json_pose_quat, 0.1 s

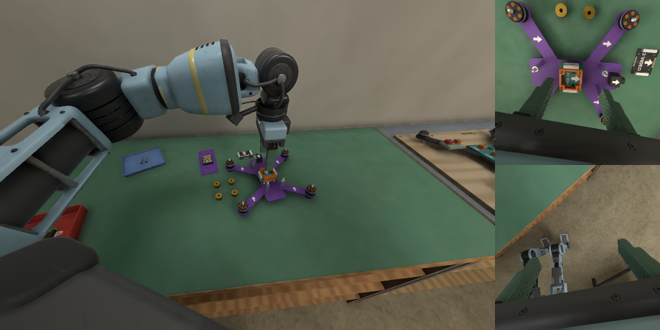R 365 -339 206, 0 0 -100, 0 -100 0, 110. L 555 89 90, -1 -1 -100, 90 43 -1, 65. Base. Head 19 44. Camera 216 27 385, 69 24 -69, 33 -95 0
{"right": {"position": [0.365, -0.339, 0.206], "rotation": [0.000, 1.000, 0.000, 0.000], "gripper": 0.110}, "left": {"position": [0.555, 0.089, 0.090], "rotation": [0.002, -0.533, -0.846, 0.004], "gripper": 0.065}, "base": [0.000, 0.000, 0.000], "head": [0.332, 0.761]}

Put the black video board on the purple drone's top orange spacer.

{"left": {"position": [0.579, 0.114, 0.098], "rotation": [-0.001, -0.675, -0.738, 0.007]}}
